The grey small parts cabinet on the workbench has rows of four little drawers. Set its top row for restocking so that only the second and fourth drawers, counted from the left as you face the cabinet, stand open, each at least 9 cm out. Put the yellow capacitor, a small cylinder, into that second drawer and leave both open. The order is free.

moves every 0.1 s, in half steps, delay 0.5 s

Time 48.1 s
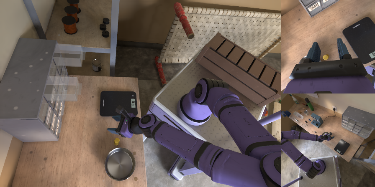C556 R503683317427564526534500594050e604588252

R509516495e510520494
Re501506499
hold
hold
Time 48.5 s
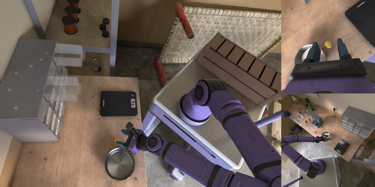C556 R512696308429564530539500592050e618604244

hold
hold
R499498501
hold
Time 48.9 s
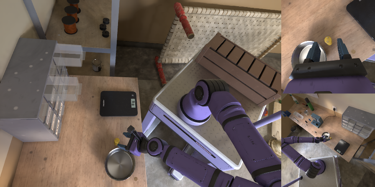C556 R513698307429564530539500592050e619607243

R500498503
hold
hold
R496504504500502500497
R488510505500502500494e488522492
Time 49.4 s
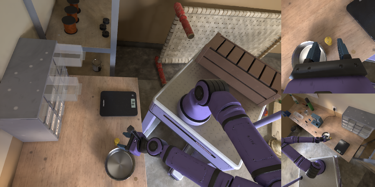C556 R513698307429564530539500592050e619607243

R477520510500500500495e478542485
R468526512500500500496e468556483
R467530514e468562483
R474528513e477560486
R482522510e485548489
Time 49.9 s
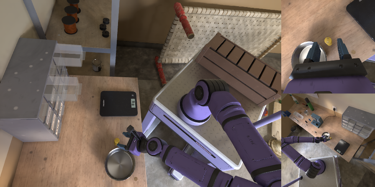C556 R512699307430564531540500592044e617609243

R490514506e492534494
R496506504e497518497
Re499506499
hold
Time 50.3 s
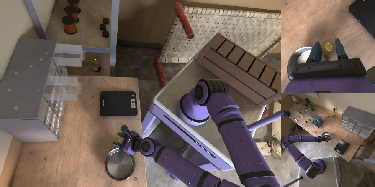C556 R506705309430564531540500592040e611621239

R501498501500500500494
Re501506499
R501500501500500500494e504510499
Re504508499
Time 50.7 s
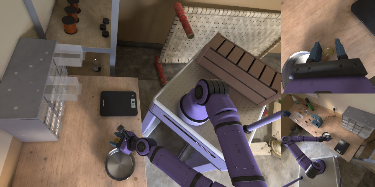C556 R503708310430564531540500592040e610626238

R501498501500500500494
hold
R501498501500500500494
hold
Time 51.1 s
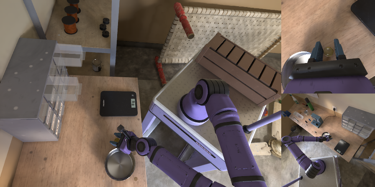C556 R503708310430564531540500592028e610627238

hold
hold
R501488501e503496500
R501476501e507490502
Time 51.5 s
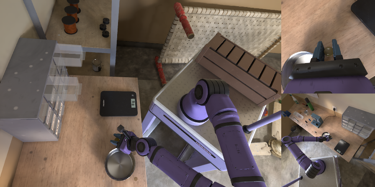C556 R503708310430564531540500592025e610627238

R500456500e510470505
R497438503e506444510
R489418512499496501500
R480408523499492501500
R470408532500488500500
R464410540500484500500
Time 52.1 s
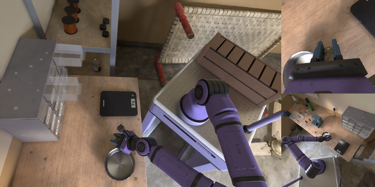C556 R503705310430564531540500592025e612624238

R461412543500482500500
R459412542500482500500
R459412542499484501500
R459410544499482501500e450418550
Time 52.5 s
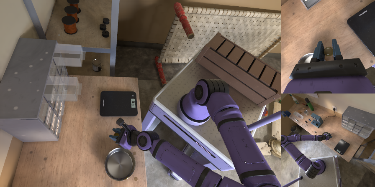C556 R500687313429564527536500593025e608608243

R461412543500482500500
R461412543500482500500
R459412542499484501500
R459412542499484501500e467436559
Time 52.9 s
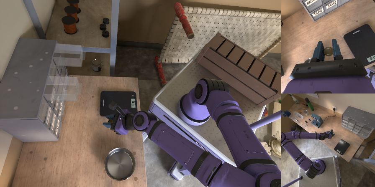C556 R491668322426565518524500597025e598594250

R458414543501482501500
R451420544501484501500
R440436540499488501500
R426454534499490501500e435482547
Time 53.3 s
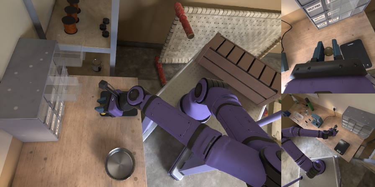C556 R482649332424565508510500599025e589575264

R413476529500492500500e420506534
R408496523e413522526
R420508518e425528518
R434510513e438526512
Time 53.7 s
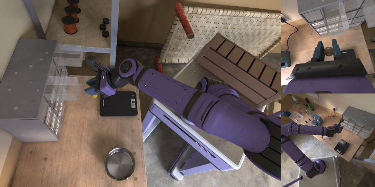C556 R472631341424564499499500600025e581564277

R454506509e457520509
R474504504e474514504
R490500504
R499498501499500501500
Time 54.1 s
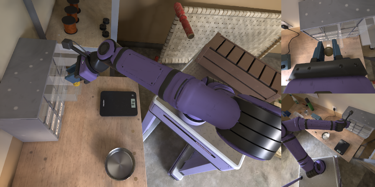C556 R453628347424565496494500600025e563567283

hold
hold
hold
hold
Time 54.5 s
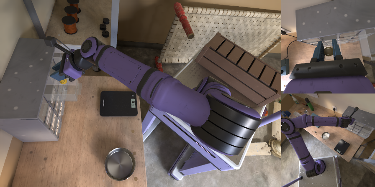C556 R444630349424565496494500600025e557570285

R506496498
hold
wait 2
R503508500
R501522501
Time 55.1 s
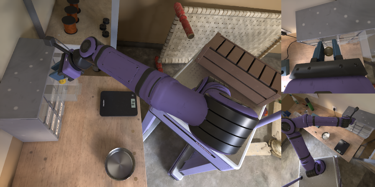C556 R443630349424564495494500600025e557570285

R500542500e481524490
R499558501e474534486
R499560501e472536487
R500548503e478530490
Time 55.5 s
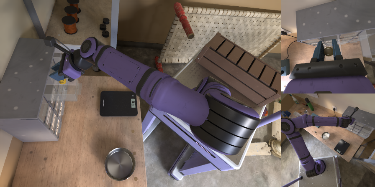C556 R444630348424564495494500600025e557570285

R501538499
R503528500
R504522502
R504516502
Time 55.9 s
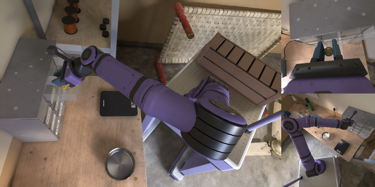C556 R443642348424564495494500600025e552576282

R501508501
hold
R503498500
hold
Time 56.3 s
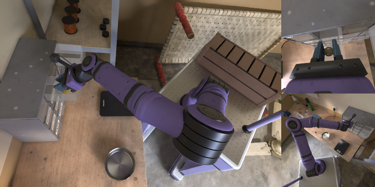C556 R443649348424564495494500600025e549580281

R503498500500500500513
hold
hold
hold
R503496500
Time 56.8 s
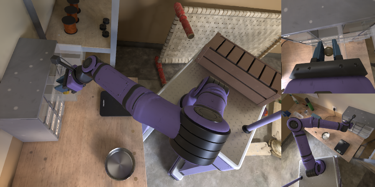C556 R443650348424564495494500600025e549581281

R506490500
R507478502
R511460501e520480501
R520446501500500500513e531470502
R537438502500500503500e544460504
R552436504500500506521e556454503
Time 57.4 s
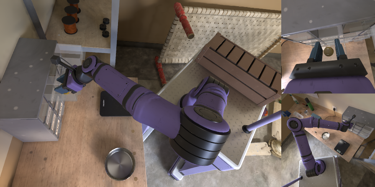C556 R443650348424564495494500600038e549580281

R566440505500500508500e567454500
R573448504500500508513e570458497
R571454504500500508500e565464498
R558464505500500506504e552474499
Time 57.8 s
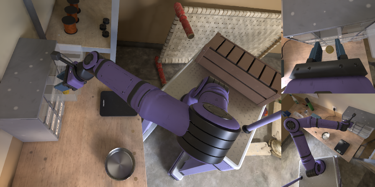C556 R446641348424564495494500600051e556574282

R539476505500500503500
R524486503500500503500
R510492502
R504496502
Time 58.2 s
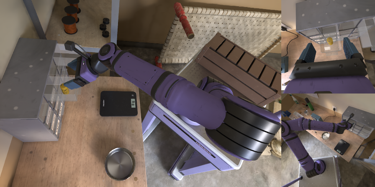C556 R460629349420560495494500600084e570564282

hold
hold
hold
hold
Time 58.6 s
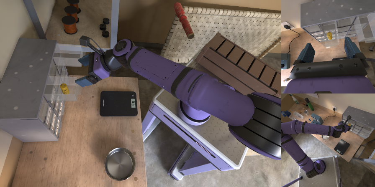C556 R467625350418557495494500600088e576562281

hold
hold
hold
hold
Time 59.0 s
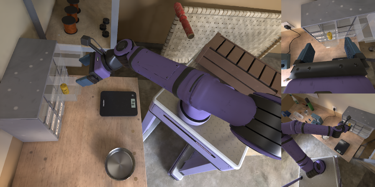C556 R467625350418557495494500600088e576562281

hold
hold
hold
hold
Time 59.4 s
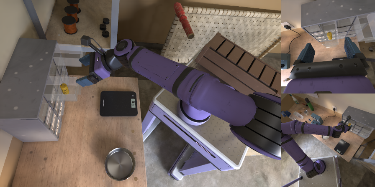C556 R467625350418557495494500600088e576562281

done
